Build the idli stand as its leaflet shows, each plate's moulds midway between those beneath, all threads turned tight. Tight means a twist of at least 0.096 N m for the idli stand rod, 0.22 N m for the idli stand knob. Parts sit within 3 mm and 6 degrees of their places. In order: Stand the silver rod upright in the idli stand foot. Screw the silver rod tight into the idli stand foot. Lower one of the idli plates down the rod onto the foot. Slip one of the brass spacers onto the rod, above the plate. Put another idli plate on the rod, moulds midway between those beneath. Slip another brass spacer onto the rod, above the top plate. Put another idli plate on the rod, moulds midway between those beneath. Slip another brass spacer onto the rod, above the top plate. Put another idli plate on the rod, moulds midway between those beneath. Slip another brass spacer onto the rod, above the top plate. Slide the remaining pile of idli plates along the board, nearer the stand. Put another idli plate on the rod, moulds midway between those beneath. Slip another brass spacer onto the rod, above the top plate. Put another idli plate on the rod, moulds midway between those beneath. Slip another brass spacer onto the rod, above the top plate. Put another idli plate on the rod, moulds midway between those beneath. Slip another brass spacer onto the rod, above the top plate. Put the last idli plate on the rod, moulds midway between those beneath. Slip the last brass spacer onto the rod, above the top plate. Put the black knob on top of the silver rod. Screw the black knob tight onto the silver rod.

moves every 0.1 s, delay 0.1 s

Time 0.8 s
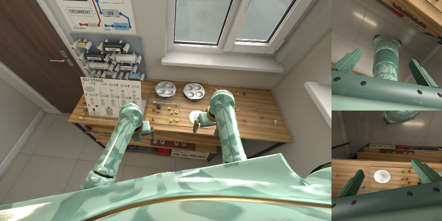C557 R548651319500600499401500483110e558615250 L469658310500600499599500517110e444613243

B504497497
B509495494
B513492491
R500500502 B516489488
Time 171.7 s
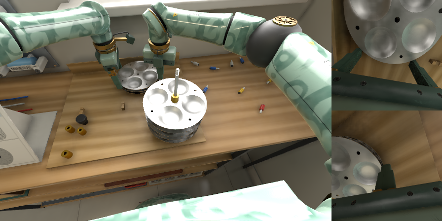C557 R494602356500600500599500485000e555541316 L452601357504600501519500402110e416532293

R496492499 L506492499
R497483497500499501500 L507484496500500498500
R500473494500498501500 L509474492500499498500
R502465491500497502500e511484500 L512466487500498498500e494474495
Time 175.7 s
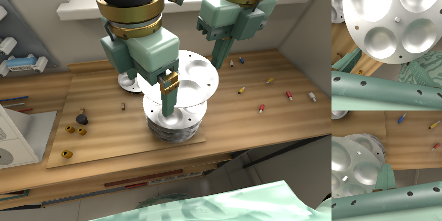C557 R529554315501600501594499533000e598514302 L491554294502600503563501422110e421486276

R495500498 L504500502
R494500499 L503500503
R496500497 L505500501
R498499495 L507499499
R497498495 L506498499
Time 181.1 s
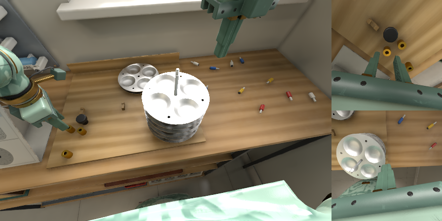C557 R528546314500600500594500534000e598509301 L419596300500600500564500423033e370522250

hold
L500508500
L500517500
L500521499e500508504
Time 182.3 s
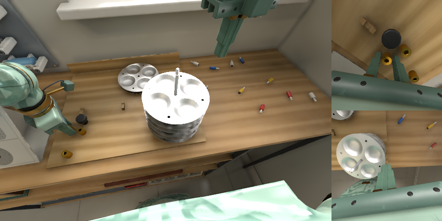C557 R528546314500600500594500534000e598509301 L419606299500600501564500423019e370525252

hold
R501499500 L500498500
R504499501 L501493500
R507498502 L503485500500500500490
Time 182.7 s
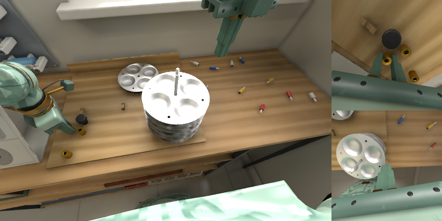C557 R529546315500600500594500534000e598509301 L419606299500600500563500423020e370525252

R512496503 L509476500500501500500
R515495505 L517470500500502500500
R516495505 L527467502500503500500
R516495505 L535467503499505500500
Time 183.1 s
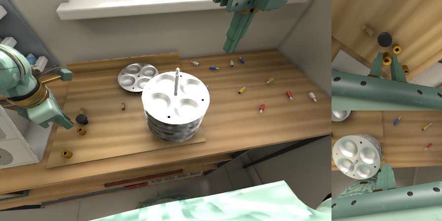C557 R534544317500600500594500534000e601509299 L424595300500600501562500422019e371521252

R513496504 L540468503499505500500
R509497503 L542469503500505500500
R504499501 L541469504500506500500
L542469504500506500500
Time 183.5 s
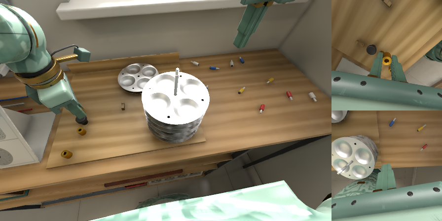C557 R539543318500600500594500534000e605509296 L442581301500600500556500417019e381510262

L543469503500505499500
R501499499 L543469503500505499500
L542469503500506499500e535477513
L542470504500506500500e535477510
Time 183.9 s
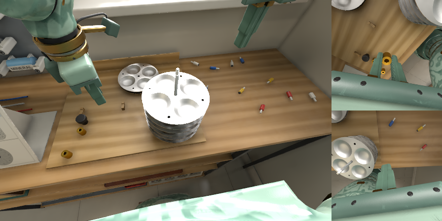C557 R539543318500600500594500534000e605509295 L461567303500600500548500412019e395499270

L542469504501505500500
L542469503500505499500
L541470503500506499500
L541470503501505500500
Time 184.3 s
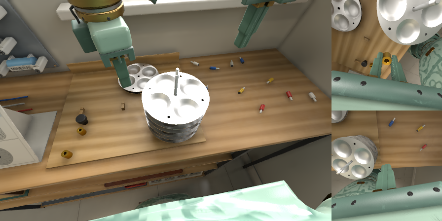C557 R539543318500600500594500534000e605509295 L479553304500600500541500409019e412490275

L542472504501504500500
L541476503500504499500
L536483503500503499500e533502508
L531488503e527509511
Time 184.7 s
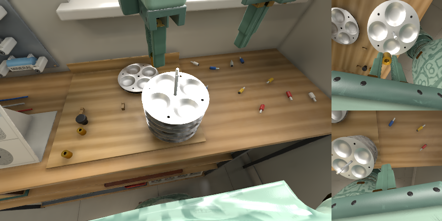C557 R539543318500600500594500534000e605509295 L498542306500600500534500406019e429485276

L522493502e519510510
L514496500e512506506
L507499499
L503499500
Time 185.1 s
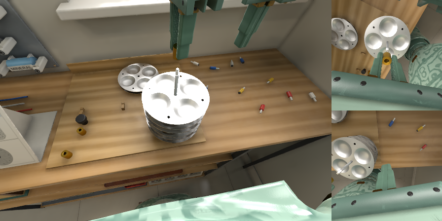C557 R539543318500600500594500534000e605509295 L506539307500600500534500406019e439488280

L501499500500501500500
hold
hold
L499510498
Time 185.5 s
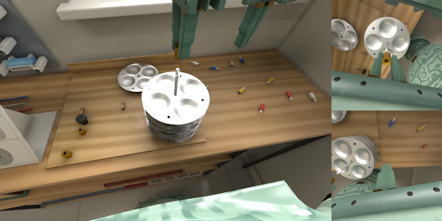C557 R539543318500600500594500534000e605509295 L507539307500600500533500406019e439488280

L498518497
L498515498
L499507500
L500505499
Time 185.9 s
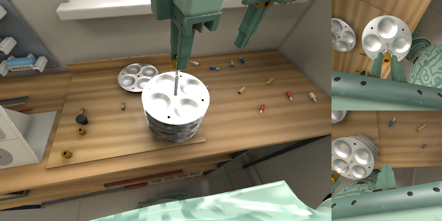C557 R539543318500600500594500534000e605509295 L506545306500600500533500406019e438490282

L500506499
hold
hold
hold
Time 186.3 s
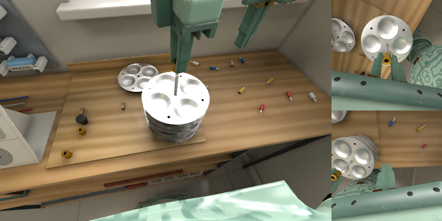C557 R539543318500600500594500534000e605509295 L506547306500600500533500406019e438492283

L500503499
L500506499
L500508500
L500507500
L500504499
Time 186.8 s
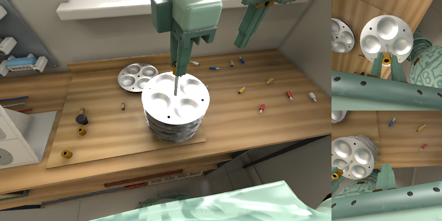C557 R539543318500600500594500534000e605509295 L506549306500600500533500406019e438493283

hold
hold
L500506499
L500514500
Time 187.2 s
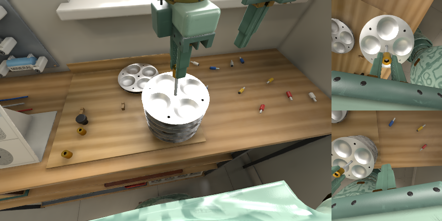C557 R539543318500600500594500534000e605509295 L506551306500600500533500406019e437493284

L500523500
L500530499
L500528499
L499522500
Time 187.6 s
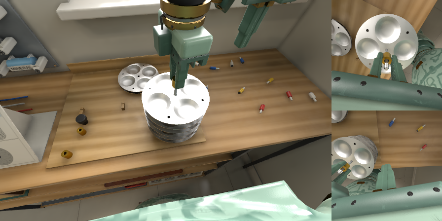C557 R539543318500600500594500534000e605509295 L506560306500600500533500406019e437498287

L500513500
L500506499500500500514
L500502499
hold
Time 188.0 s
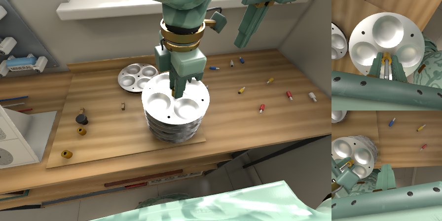C557 R539543318500600500594500534000e605509295 L506567306500600500533500406034e437502289

hold
hold
hold
R499500505 L498497499
R498500511 L494495498500500500505
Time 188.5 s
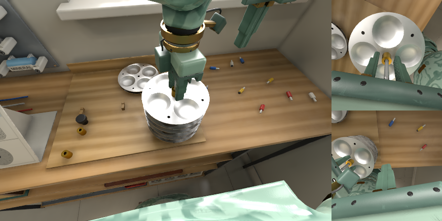C557 R539543319500600500594500534000e605509295 L506567306500600500533500406033e437502289

R495501517500501500500 L487493495
R491503521500502500500 L480492493500500500509
R486509523500504500500 L470492496
R482515523500507500500 L464494501500501500511
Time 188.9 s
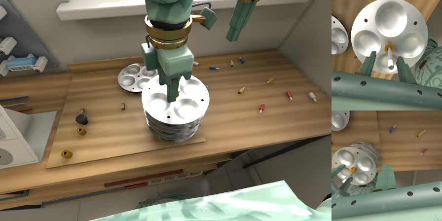C557 R536544327500600500595500531000e601509298 L499564305500600500533500406048e431500287

R477522521500510500500 L460497510500502500500
R473526516501512500500 L459500518500503499513
R471529513501513500500 L460504526500503499500
R469530512501514500500 L461506532500504500516
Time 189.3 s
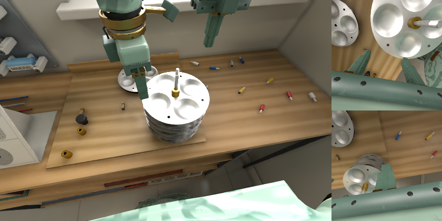C557 R526555335500600499599500516000e592513305 L482563310502600501530500405072e415502284

R469530512501514501500 L463509534500504500500
R470530512500514501500 L464511535501504499514
R470531512500515500500 L466513536501503499500
R469531511501515500500 L469516537501503499507
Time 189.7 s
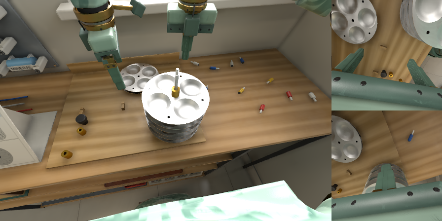C557 R513568341500600499600500495000e581521312 L466568326504600500524500403102e405511284

R470531512501513501500 L474521536501503500500
R472530512501512501500 L479525536501502500500
R477530512501511500500 L484530536501502500500
R481529511500509500500 L488533535501502500500
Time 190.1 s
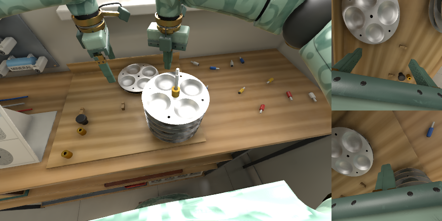C557 R500582346500600500597500475000e568529316 L455578342505600500521499402109e404521286

R488525510500505501500 L491531531
R493521508501503501500 L494527526502501500500
R497514506 L497519519
R499509503 L499512512
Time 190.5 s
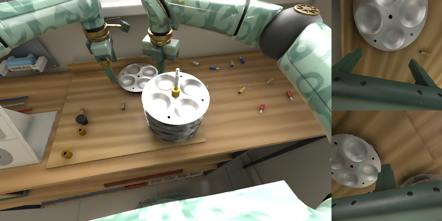C557 R495593350500600499595500468000e560536316 L450591355505600500519499402109e411532291

R500503501 L500505506501500500500
hold
hold
hold
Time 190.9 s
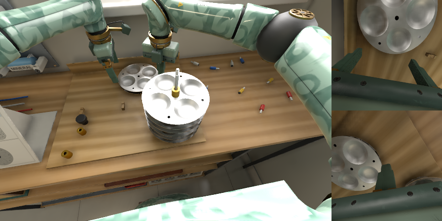C557 R495594351500600500595500468000e559538316 L450594357505600501518500402109e414535292

R499510500 L500508500
R499519500 L501518500
R499522499 L501522500
R499520500 L501520499
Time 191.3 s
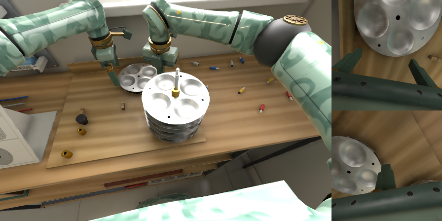C557 R495600351500600500595500468000e559540316 L450599357505600501519500402109e414537292

R499514500 L502513498
R497507500 L504507499
R495502501 L505502498
R495499501 L506500497
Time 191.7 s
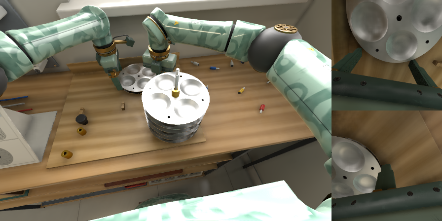C557 R494605352500600500595500468000e558544316 L451604357505600501519500402109e415541293

R495498501 L505499498
R496497500 L505498498
R497493500 L506494498e501493500
R498487499 L506488497
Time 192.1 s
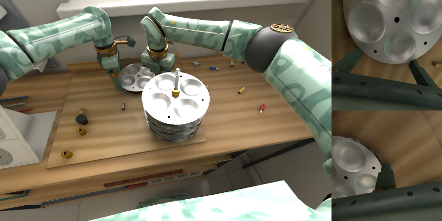C557 R493605352501600500595499468000e556544316 L452604356504600501519500402110e415541292

R499477497500499501500 L508477494500500498500
R501467495500497501500 L510468491500499498500
R504458493501496501500e511480501 L512459487500498499500
R506452490500495501500 L514453483500497499500
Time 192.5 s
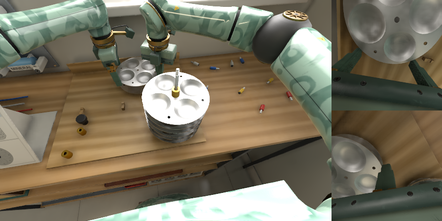C557 R494594351501600500596499470000e557539316 L453594354504600502522501402110e413535292

R507449489500495501500 L516449481500496498500
R507448488500494502500 L516448479499496498500
R509450486500493502500 L518450477499496498500
R511453485500493501500 L520454475499495498500
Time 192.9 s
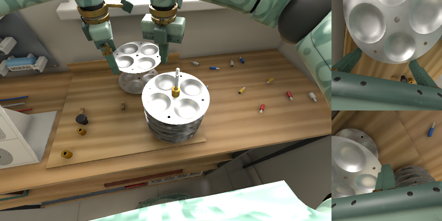C557 R499573347501600500598499478000e563527316 L458572346503600502529501404110e411521289

R510464485500493501500 L519465475499495498500
R508474486499494501500e507491498 L518475478499495498500e501477492
R507479488499494501500e510490496 L517479480500496498500
R507481487500494501500 L517480480500496498500
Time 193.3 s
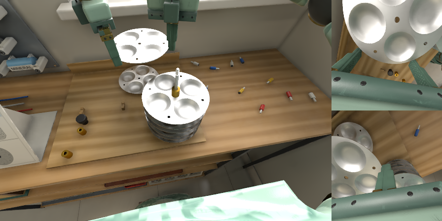C557 R504559341501600500599499487000e569518314 L464559337503600503538501408110e410509286

R508481486500494501500 L518481478499495498500
R508482485500493501500 L519483477499495498500
R509483485499493501500 L519484477500495498500
R509484484499493502500 L521484476500494498500
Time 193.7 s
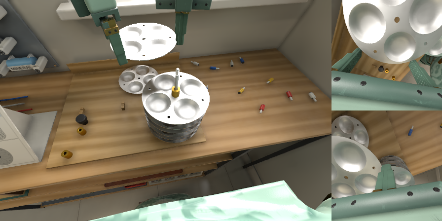C557 R509552336501600501600499496000e575512311 L469551328503600503546501411110e411502282

R514485479500490502500 L526484468500492498500
R519487473500487501500 L532486459500489498500
R521491470500486501500 L536491454500487498500
R521496469499485501500 L537496453500487498500
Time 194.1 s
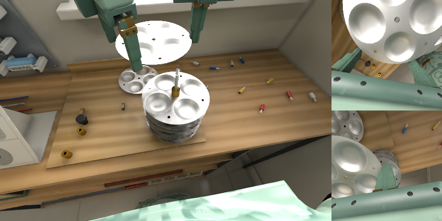C557 R518546327501600501599499511000e583509308 L479546313502600504559502420110e413493278

R518498471499487501500 L535498458500488498500
R515499474499488501500 L532499462500489497500
R510499479499491501500 L525499472500493497500
R505499485499494501500 L517499482500496498500e508500503
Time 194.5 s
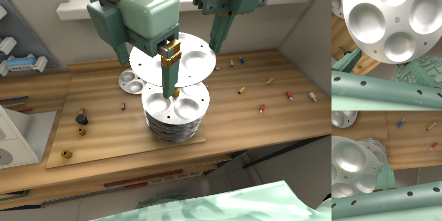C557 R526546317501600501596499529000e594509303 L491546296502600504573502432110e421483273

R501499491499496501500 L511499492
hold
hold
hold
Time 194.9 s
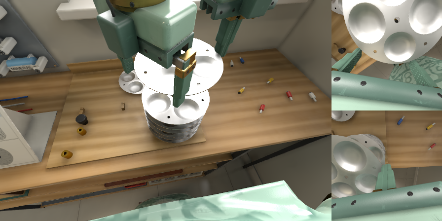C557 R528546315501600501594499533000e597510301 L494546292502600504576501434110e423483273

R496503496 L505502499
R497507495 L505505498
R497506495 L505505499
R497504496 L505503500
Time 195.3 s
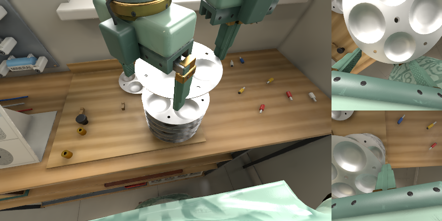C557 R528548314501600501594499533000e597511302 L494548292502600503576501435110e423483273

R496505497 L505504501
R496506498 L504505501
hold
L505500501
